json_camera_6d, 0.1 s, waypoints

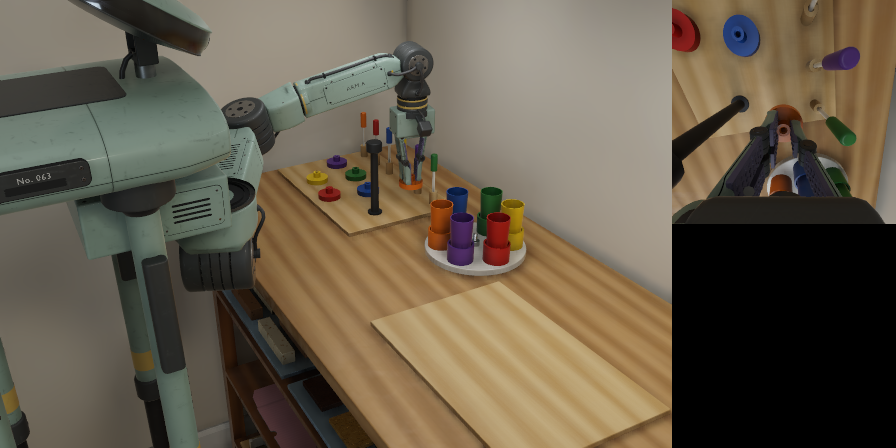R 163 -110 1638, 4 89 46, 96 -15 22, 14. Base. Camera 747, -3 -89 -45
{"arm": {"position": [0.163, -0.110, 1.638], "rotation": [-0.268, -0.434, 0.860, 0.963, -0.153, 0.222], "gripper": 0.014}, "base": [0.000, 0.000, 0.000]}

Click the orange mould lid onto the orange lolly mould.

{"arm": {"position": [0.177, -0.116, 1.566], "rotation": [-0.275, -0.429, 0.860, 0.961, -0.159, 0.227], "gripper": 0.006}, "base": [0.000, 0.000, 0.000]}
